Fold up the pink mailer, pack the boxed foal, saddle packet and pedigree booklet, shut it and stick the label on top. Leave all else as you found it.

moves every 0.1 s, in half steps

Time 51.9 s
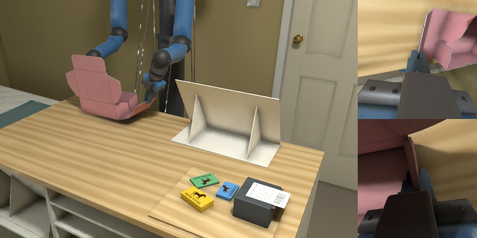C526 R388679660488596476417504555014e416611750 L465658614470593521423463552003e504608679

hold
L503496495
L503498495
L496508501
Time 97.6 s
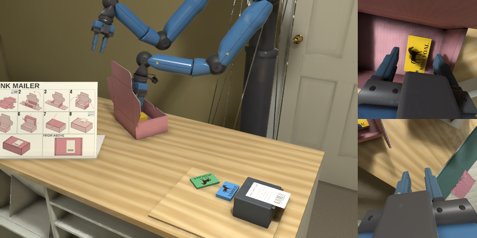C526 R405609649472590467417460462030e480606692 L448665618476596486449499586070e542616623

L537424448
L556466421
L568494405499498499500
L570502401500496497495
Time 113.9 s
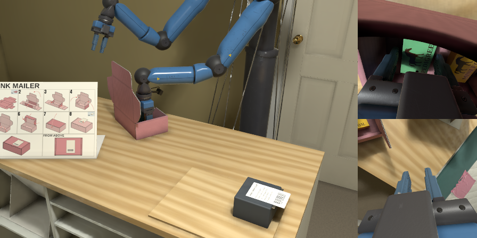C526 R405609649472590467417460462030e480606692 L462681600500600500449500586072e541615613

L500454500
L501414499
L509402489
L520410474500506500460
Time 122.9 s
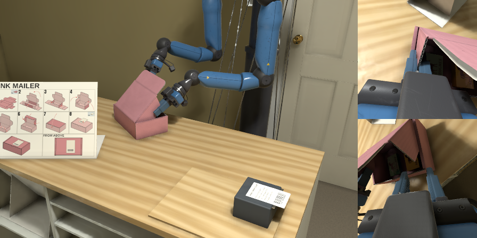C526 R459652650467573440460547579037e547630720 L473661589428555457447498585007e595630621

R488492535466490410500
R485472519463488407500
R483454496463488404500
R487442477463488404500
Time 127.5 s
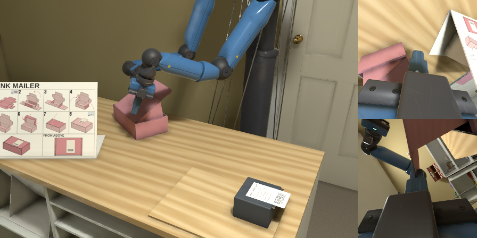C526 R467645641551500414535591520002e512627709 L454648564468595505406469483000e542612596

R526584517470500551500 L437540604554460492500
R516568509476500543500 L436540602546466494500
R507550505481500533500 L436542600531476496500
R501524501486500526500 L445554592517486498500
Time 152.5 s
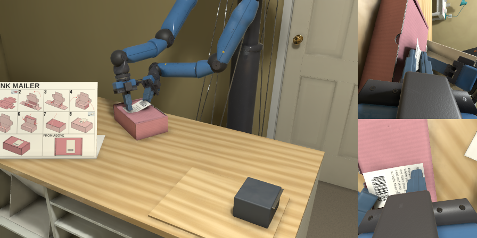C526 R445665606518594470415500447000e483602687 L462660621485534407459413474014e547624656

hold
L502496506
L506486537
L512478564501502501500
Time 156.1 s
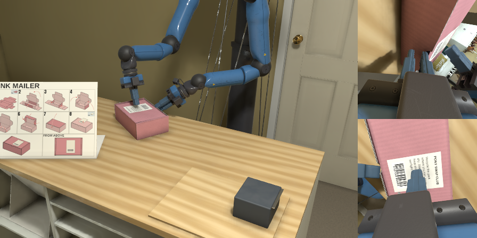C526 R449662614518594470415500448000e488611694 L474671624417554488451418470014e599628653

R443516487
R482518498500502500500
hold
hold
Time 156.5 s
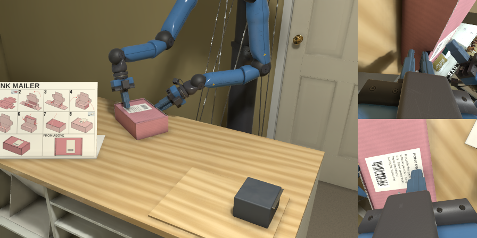C526 R442665612518594470414500449000e482606691 L474671624417554488451418470014e599628653

R503496497
R508486488
R528486456
R545494433
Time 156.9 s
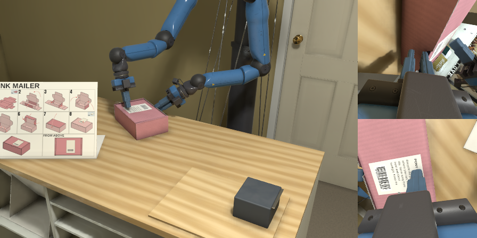C526 R444663608518594470414500449000e483604688 L474671624417554488451418470014e599628653

R534508448
R513520478
R502516496
R501504501
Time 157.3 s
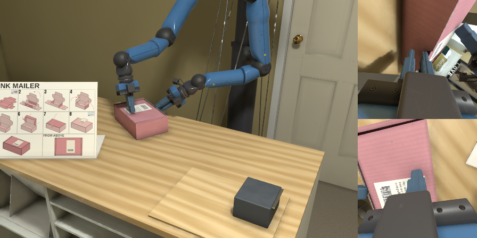C526 R449665601518594470414500449000e483600683 L474671624417554488451418470014e599628653

R498490504
R498476507
R498478504
hold
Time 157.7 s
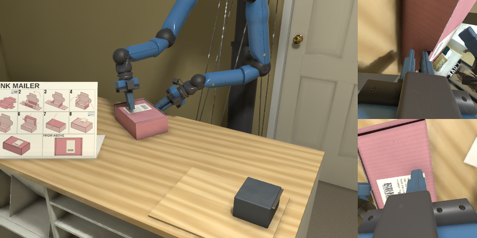C526 R448661602518594470414500449000e484602684 L474672624417554488451418470014e599628653

hold
hold
R490462501490534498500 L514454509490518485500
R480426502481568493500 L530408513476534470500
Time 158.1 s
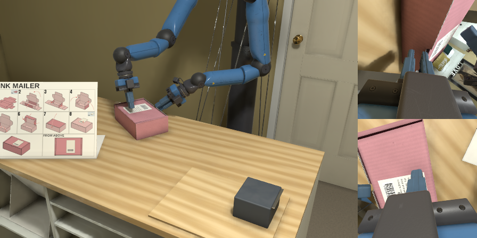C526 R447658601515593466409499459000e485604687 L475667624419557491446419476014e600628653

R462422515478580490500 L552406489471540464500
R442432528476582492540 L571426456470540463486
R430442533476582492540 L585444436470542463500
R424448535475584490540 L591458425471542461500
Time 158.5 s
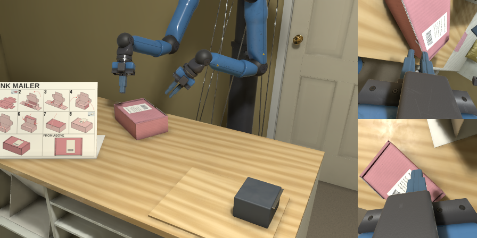C526 R436642607492584447402503519000e489614698 L490650617435576498425436513014e594629656

R423450537475584490540 L597464419471540461500
R423448539476582492540 L600468417468540461500
R424446541476582492540 L603484417468542461500
R425448545476584492528 L604502415470542460500
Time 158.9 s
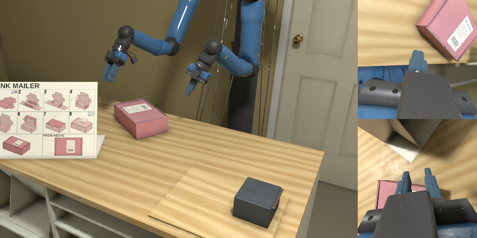C526 R419631616463576446434519572037e490617703 L511644598457590496421465551000e584630652

R425450545478584490500 L603516414468540461500
R425448545478582490500 L603522411467540463500
R428450548476582492500 L603524411468540461500
R431450548478584493500 L600524417473538460500
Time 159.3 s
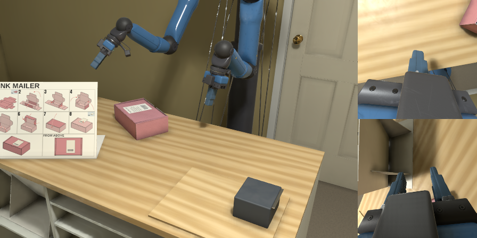C526 R402620627439571465491537592050e487614700 L533648579479596483437500578000e581630649

R431450548479584492500 L565514447483524472500
R435452547479580492500 L525504480
R457470533485550495500
R485490513494518500500 L500500500499500499500
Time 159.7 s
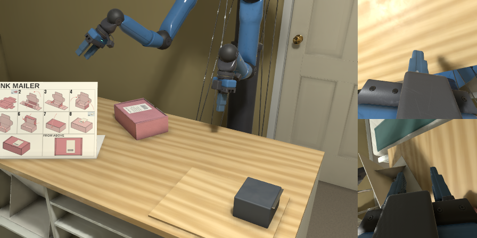C526 R389610636431571491540549577050e479605693 L542650572489597477446513583000e580630648

hold
hold
hold
R501500499
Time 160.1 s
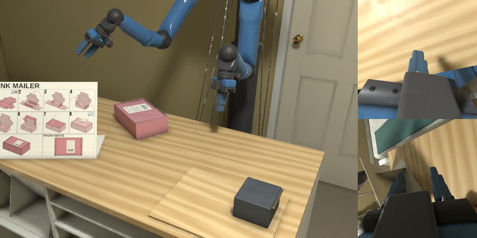C526 R389610637430571492541550577050e479605693 L542650572489597477446514583000e580630649

R501500499
R501500499
R501500499
hold
hold
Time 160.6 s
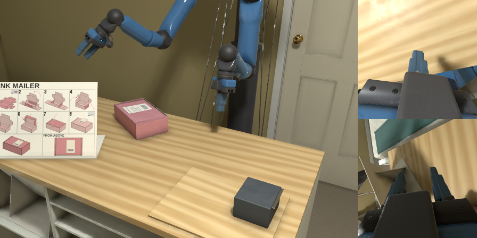C526 R389610636430571492541549577050e479605693 L542650572489597477446514583000e580630649

B500500501
B503496506
B508487516
B514476528
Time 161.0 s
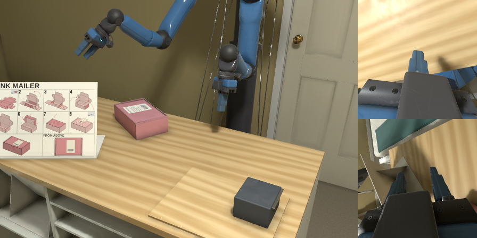C526 R390610633430571490539549578050e477605692 L543650572489597477444513582000e579630650

B520466539
B525458548
B529453555
B532449560
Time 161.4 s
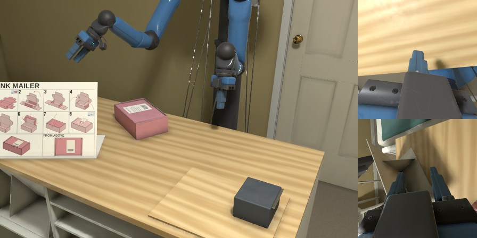C526 R382610618432571480527550582050e461605688 L543650579493597475433514573000e568630661

B533448563
B533448564
B532450561
B529454556
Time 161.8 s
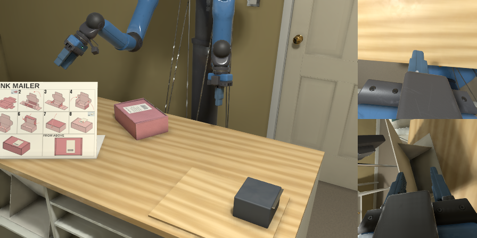C526 R377610594438571467511549586050e441605679 L542650587498597475420514559000e551630673

B524460548
B519467539
B514476528
B508487516
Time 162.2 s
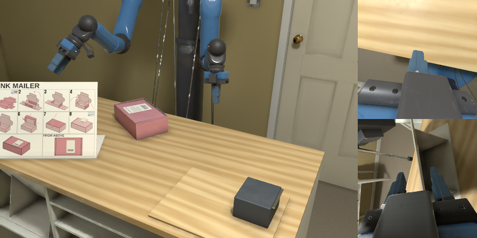C526 R375611578442571460500549587050e429605671 L540650593501597474414514549000e539630679

hold
hold
R506496500500500500500
hold
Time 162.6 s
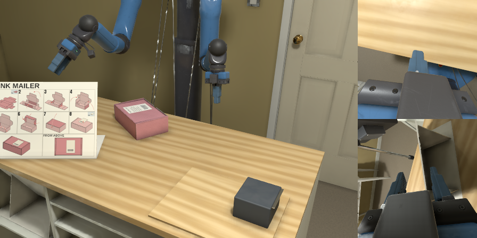C526 R377610577442571459499549587050e428605670 L541650593501597475413513548000e538630679

hold
hold
hold
hold
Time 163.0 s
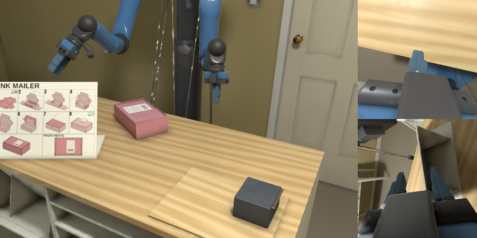C526 R376611577443571459500549587050e428605670 L541650593501597475413514548000e538630679

hold
R490508501
R476520497
R467532487
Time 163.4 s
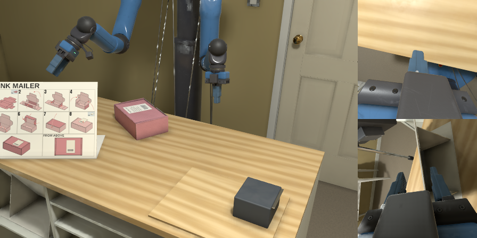C526 R374613577443571459499549587050e427605670 L541650593501597474413514548000e538630679

R464538478
R465542475
R469538477
R482522486
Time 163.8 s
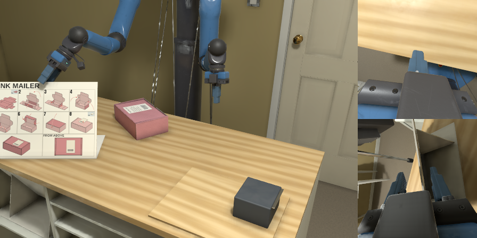C526 R366622572443571460500549587050e424603668 L541650593501597475413514548000e538630679

R495506497
hold
R501498501500500500460
R501498501500500500460
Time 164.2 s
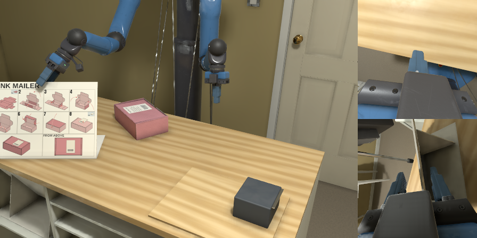C526 R365623571443571459500549587050e423602668 L541650593501597474413514548000e538630679

R500500500500500500460
hold
R500498500500502500461
hold
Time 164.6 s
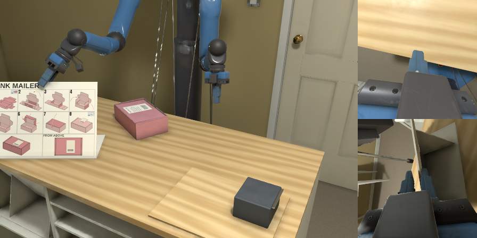C526 R365623571442571460500549587011e423602668 L541650593501597475413514548000e538630679

hold
hold
hold
hold
R500498500
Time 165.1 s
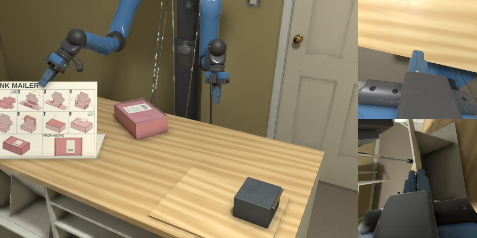C526 R365623571442571460500549587007e423602668 L541650593501597475413514548000e538630679

R500488500
R500474500
R500454500
R501444501
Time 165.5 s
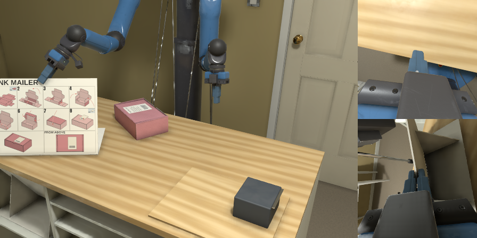C526 R365618571442572460500549587007e423601667 L541650593501597475413514548000e538631679

R501460501
R501484501
hold
hold
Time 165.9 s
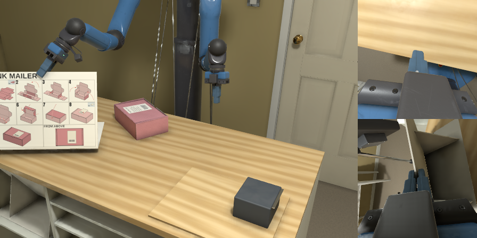C526 R365613571442571460500549587007e423599666 L541650593501597475413514548000e538630679

hold
hold
R500496503
R498496504
hold
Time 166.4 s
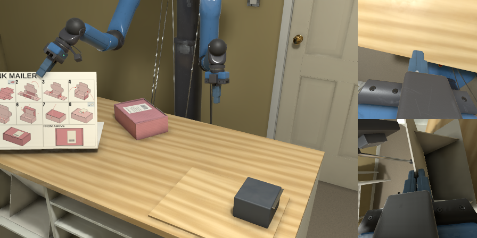C526 R365613572442571460500549587007e422599666 L541650593501597475413514548000e538630679

hold
hold
B500501503
B501508513
B503518529
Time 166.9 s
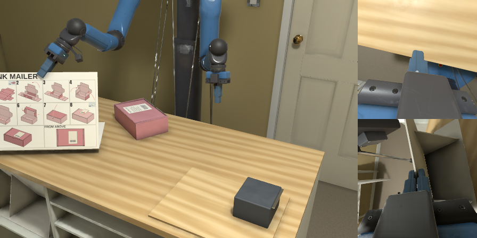C526 R368613569443572459499549587007e424600664 L543650593502597474412514546000e540630679

B504527544
R515496492499500501500 B504534556
R513496494 B504538563
B504538563
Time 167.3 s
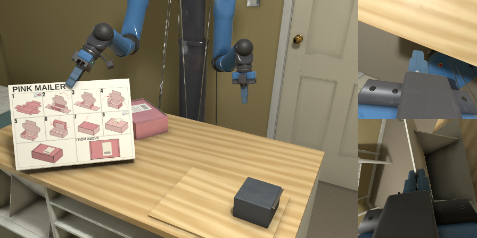C526 R407613540451571450485549586007e447600644 L576650593506597475406514531000e558630677

B504535559
B504530550
B503521536
B501511520
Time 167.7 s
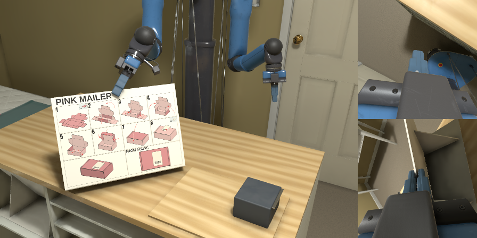C526 R448612520459571443472549582007e470600629 L607651599509597476402513517000e575630679

hold
hold
hold
hold
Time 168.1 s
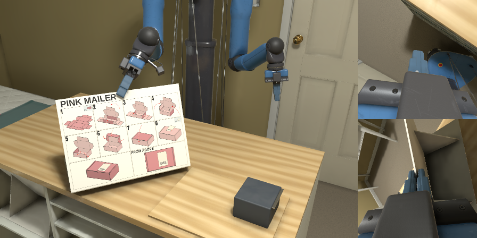C526 R449613520460571443471549582007e472600628 L607650600510597476402514515000e576630679

hold
hold
hold
hold
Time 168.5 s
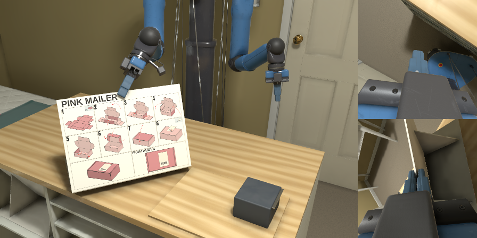C526 R450613519459571443471549582007e472600628 L609650599510597477402513515000e576630679

hold
hold
R530498522
R560498540
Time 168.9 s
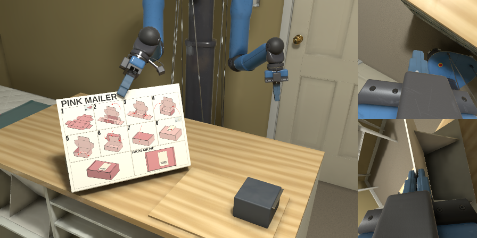C526 R452613521460571443471549582007e473601629 L608650599510597476402514515000e576630679

R570498545
R565496544
R564498542
R563498541
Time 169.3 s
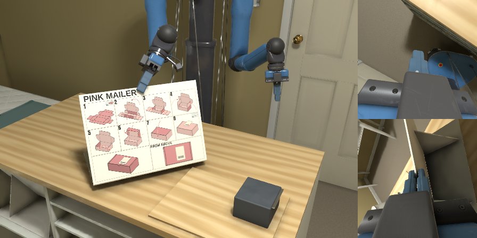C526 R467613531459571443471549582007e480606635 L608650600510597476402514515000e576630679

R561500539
R562498536
R560496535
R559496533
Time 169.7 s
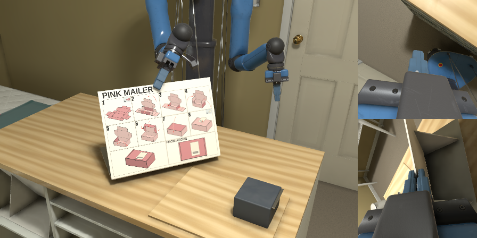C526 R481613539459571443471549582007e486609640 L608650599510597476402514515000e576630679

R558500532
R555498529499494499500
R558498526500472500500
R559498525500448500500
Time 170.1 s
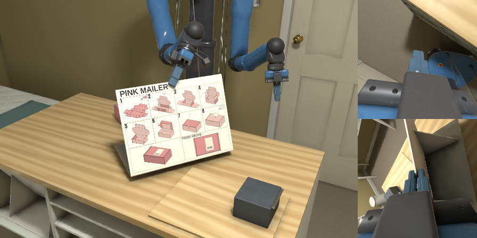C526 R494613545465571439463549579007e490612645 L608650599510597476402514515000e576630679

R559498525500438500500
R558496523497434500500
R557498522499434499500
R557498522500436500500
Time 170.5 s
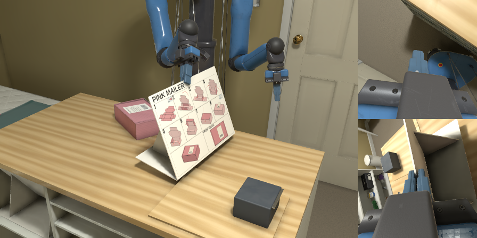C526 R507613550499571430430549552007e486618652 L608650600510597476402514515000e576630679

R555498520500436500500
R554498519500434500500
R553498517500434500500
R551498516499436499500
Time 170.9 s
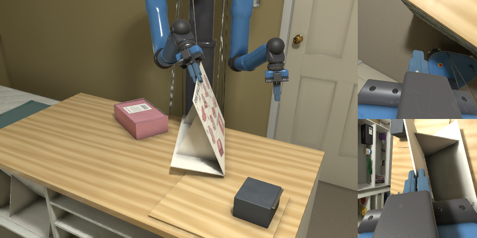C526 R520613554532571438413549511007e483618652 L608650599510597476402514515000e576630679

R549498516499436499500
R546496515500434500500
R545496514500434500500
R545498511500436500500
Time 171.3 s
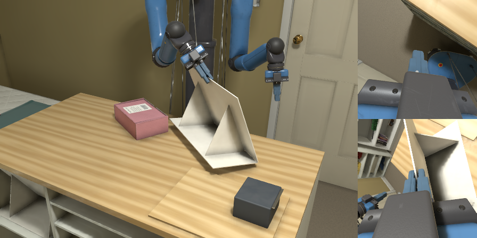C526 R530613557559571461419549467007e482614645 L608650599510597476402514515000e576630679

R541498509500436500500
R539496508500436500500
R536496508500436500500
R534502508500440500500
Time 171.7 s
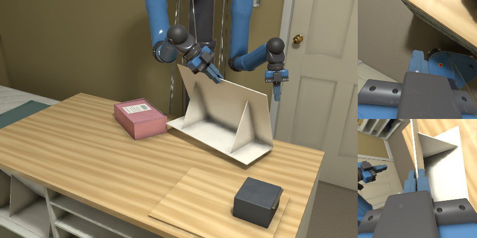C526 R540613559570571494445549433007e484604633 L608650599510597476402514515000e576630679

R520524504500464500500
R506546500500488500500
R499544501
R497528503
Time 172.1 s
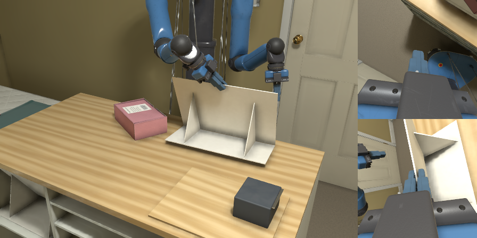C526 R542620559570571506457549424007e485601630 L608650599510597476402514515000e576630679

R499516501
R501508501501502501534
hold
hold
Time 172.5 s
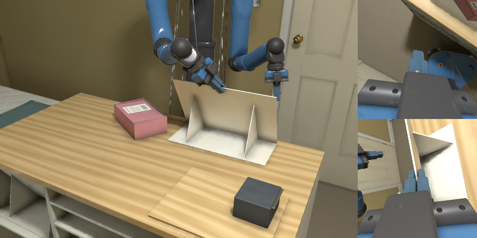C526 R542623559570571506456549425007e485602631 L608650599510597476402514515000e576630679

hold
hold
hold
R494494500 L500500500500500500540
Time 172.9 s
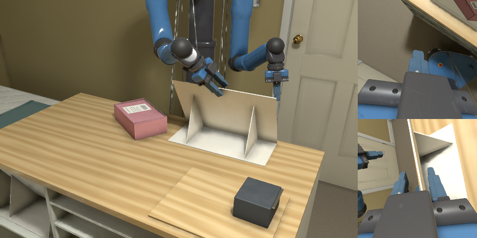C526 R542623559570571506456549425041e485602631 L608650600510597476402514515000e576630679

R466462501 L500500500500500500540
R441432509500500500539 L500500500500500500540
R458428543499502499500 L499498501500500500540
R486442574497502497500 L499498501500500500540
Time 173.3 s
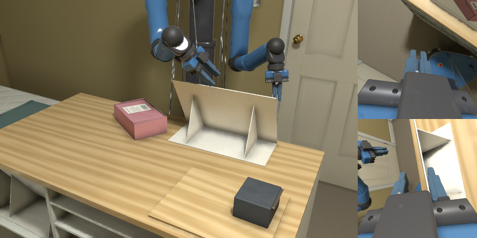C526 R534611563570571505455549425046e481603632 L608650599510597477402514515015e576630679

R499466557497502497500 L500498503500500500540
R503488521 L501500501500500500540
L501500499500500500536
hold
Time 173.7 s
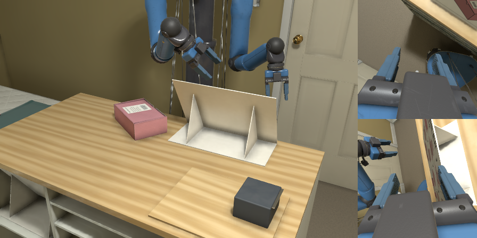C526 R534607571571570503455548425080e481607636 L608650600510597476402514515073e576630679

hold
hold
hold
hold
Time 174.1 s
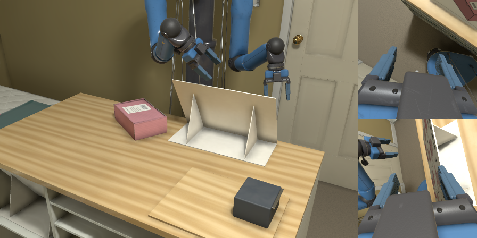C526 R534607570571570503455549425080e481607636 L608650599510597477402514515080e576630679

hold
hold
hold
R501500499
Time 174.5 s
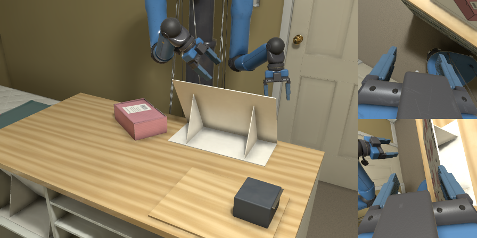C526 R534607570571570503455549425080e481607636 L608650599510597477402514515080e576630679

R501500499
hold
hold
hold
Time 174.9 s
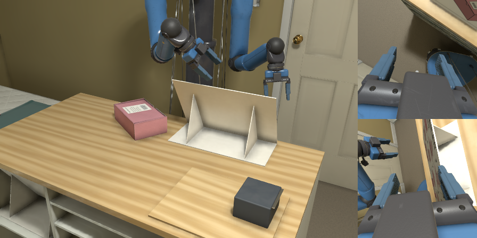C526 R534607570571570503455549425080e481607636 L608650600510597477402514515080e576630679

hold
hold
hold
hold
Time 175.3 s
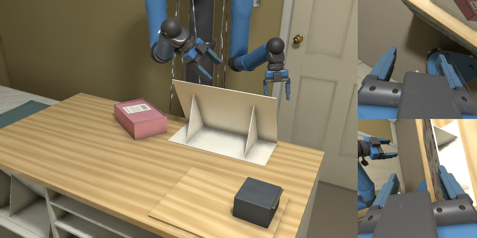C526 R534607570571570503455549425080e481607636 L608650600510597477402514515080e576630679

done
